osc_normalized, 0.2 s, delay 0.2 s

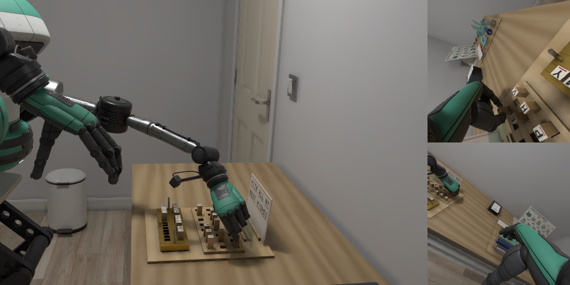R 338 -480 339, 0 0 -100, 100 0 0, 96, tips 15 -12 123, 21 106 124, 4 106 125, -13 107 122, -28 104 102. L 662 -120 48, 42 3 -91, -6 100 0, 2, tips 15 -34 124, 16 -58 125, 6 -44 72, -9 -40 64, -21 -39 57. Base. Camera 470 -1180 579, 11 96 -26, 99 -11 4

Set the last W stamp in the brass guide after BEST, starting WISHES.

[0.000, 0.000, 0.000, 0.000, 0.000, 0.000, -1.00, 0.000, 0.000, 0.000, 0.000, 0.000, 0.000, 0.000, 0.000, 0.000, 0.000, 0.000, 0.000, 0.000, 0.000, 0.000, -0.028, 0.017, 0.119, 0.000, -0.001, 0.100, 1.00, 0.000, 0.000, 0.000, 0.000, 0.000, 0.000, 0.000, -0.001, -0.011, -0.002, 0.000, -0.017, 0.000, 0.000, 0.000, 0.000, 0.000, 0.000]
